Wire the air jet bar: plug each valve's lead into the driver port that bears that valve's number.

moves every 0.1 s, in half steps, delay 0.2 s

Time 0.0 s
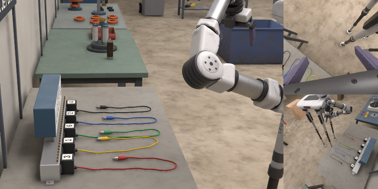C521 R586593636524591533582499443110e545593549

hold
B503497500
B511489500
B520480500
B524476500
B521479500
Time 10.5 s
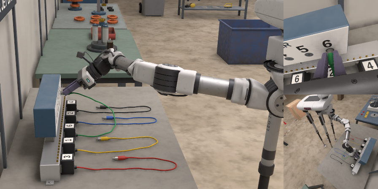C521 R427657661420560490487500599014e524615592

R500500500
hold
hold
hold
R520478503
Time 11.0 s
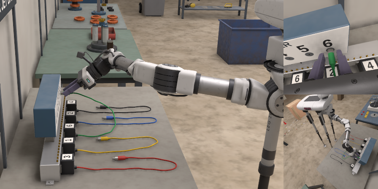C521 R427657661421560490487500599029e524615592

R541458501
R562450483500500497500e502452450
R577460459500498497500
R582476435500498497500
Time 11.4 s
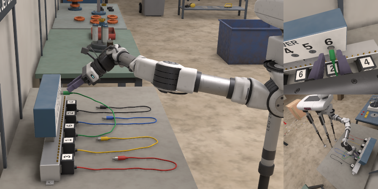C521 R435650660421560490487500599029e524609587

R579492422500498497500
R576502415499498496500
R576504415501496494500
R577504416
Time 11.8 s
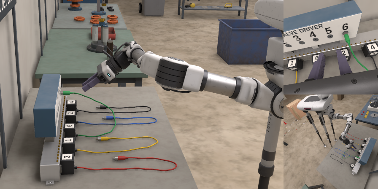C521 R452647645422561489486500599029e527602566

R576504415
R576508415500498497500
R576516415499496496500e539486415
R573528417499498496500e541492421
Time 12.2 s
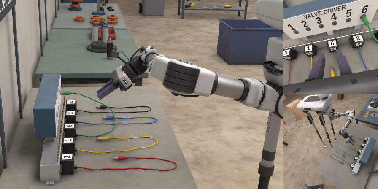C521 R468647627423563488485500599029e533599546

R568540418499498496500e540504424
R563552422e540514427
R559560425e539522433
R555570430e537526439
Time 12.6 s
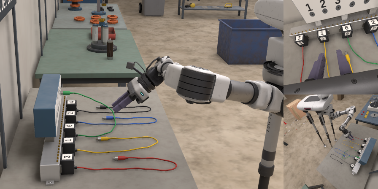C521 R482655610424564487484500599029e541599530

R549574435e534530446
R540570447e528530458
R531560459e523526467
R523544470
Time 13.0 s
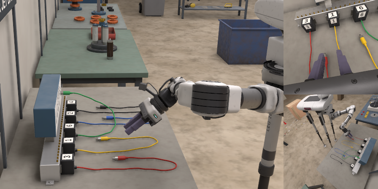C521 R493669597424564487484500599029e548605518

R516528478
R509514488
hold
hold
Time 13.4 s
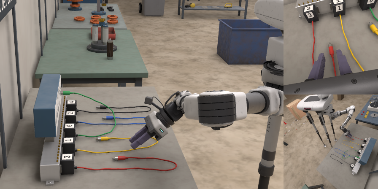C521 R496676592424564487484500599029e551608515

hold
R483512498502498499500
R468524494
R460532493500498500500
R460534493
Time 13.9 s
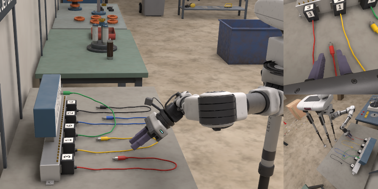C521 R494678591425565487483500598029e551610515

R468534497e489518508
R478532497e490514510
R488526497
R493518498
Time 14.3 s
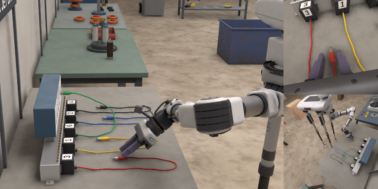C521 R486685590425565486482500598029e548614516

R497512500
hold
R500504500500500500471
hold
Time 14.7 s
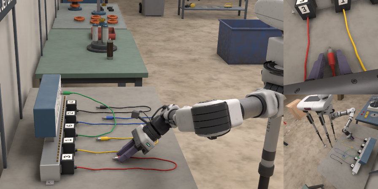C521 R485688590425564486482500598029e548616517

hold
hold
hold
hold
hold
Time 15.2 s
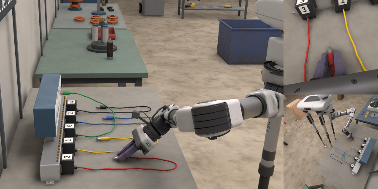C521 R485688590424564486482500598014e548616517

hold
R491480504
R483452511
R475426519
R465416527e490450523
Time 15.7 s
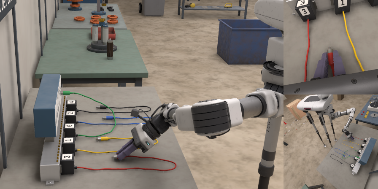C521 R483684591425564486482500598013e548613517

R449420539e480454533
R439430549500502500500e471466545
R431446558500504500500e464482552
R427460563e459492559
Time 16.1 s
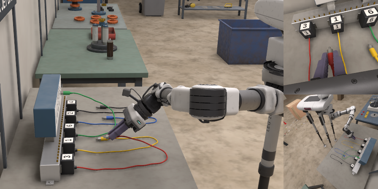C521 R474667599425565486482500598013e544605524

R424470565500504503500e458498564
R422474567500504503500
R423476564501504502500
R425478560501504502500
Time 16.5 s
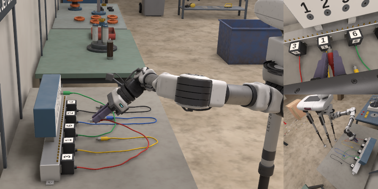C521 R458660612424564488485500599013e535604537

R430484541
R437490523
R450496508
R466500501
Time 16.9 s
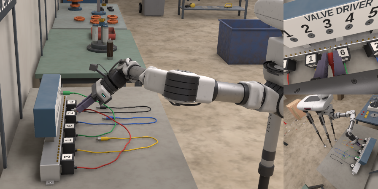C521 R443657622424564490486500599013e530606549

R483500498
hold
R500500497500502500500
hold
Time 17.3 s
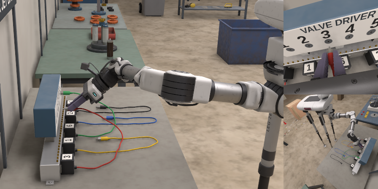C521 R438657622424564490487500599013e529607551

hold
hold
R490498500
R480498500
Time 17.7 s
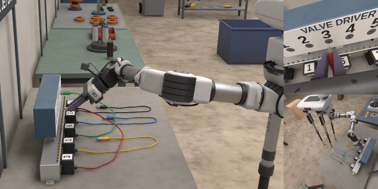C521 R438657622424564490487500599013e529607550

R479498499
R480500497
R483500498
R482502499500500503500
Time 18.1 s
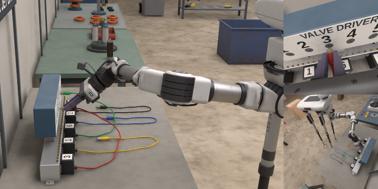C521 R434656621424564490487500599013e528608552

R478502497
R474502495499500506500
R474502495
R483502498
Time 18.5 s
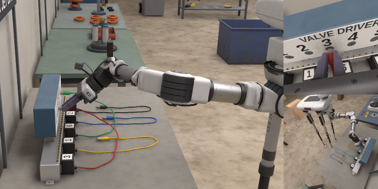C521 R432657621424564490487500599014e528608553

R489500498500500503500
R493500498501500502500
R497500500
R500498500
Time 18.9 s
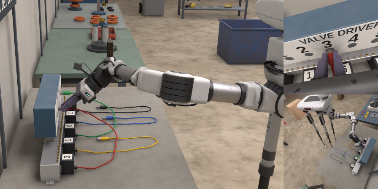C521 R432657621424564490487500599013e528608553

R500498500500500500500
hold
hold
R500498500500500500515
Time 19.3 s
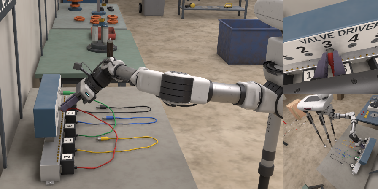C521 R432656621424565490487500599013e528608553

hold
hold
hold
hold
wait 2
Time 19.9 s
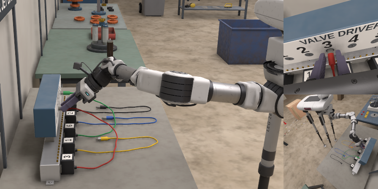C521 R432656621424564490487500599028e528608553

hold
R520482503e507480492
R539462505e512464486
R564450509500500503500
R582458513500498503500
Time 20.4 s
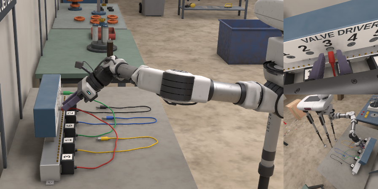C521 R436652621424564490487500599028e529604552

R597476514498494501500
R603492517500494500500
R605506518501494502500
R602514518500492503500
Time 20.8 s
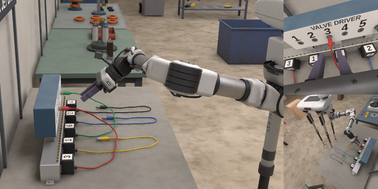C521 R456646624423563488485500599028e532598548

R591538517e497496512
R577562515498494501500e489514518
R550584510e483532518
R528594507
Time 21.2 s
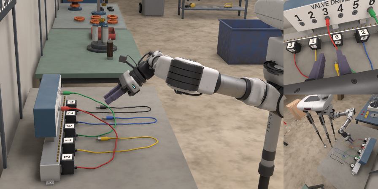C521 R475653628422561485480500598028e532598549

R511588502
R503572500
R500552500
R500536500
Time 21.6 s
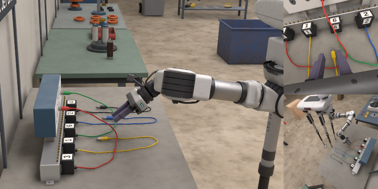C521 R478671628422561484480500598028e528607552

R500518500
hold
hold
R500500500
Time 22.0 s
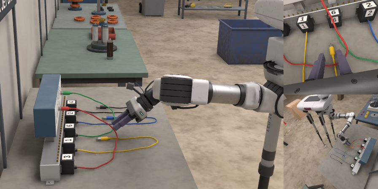C521 R478676628423561484480500598028e528610553

R499504498
R494524495500498500500
R488544491
R481552492
R477544493
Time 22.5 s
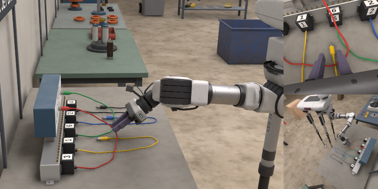C521 R477681627423561483479500598028e527613553

R468526491e498512501
R464512492
R466506495
R476508501
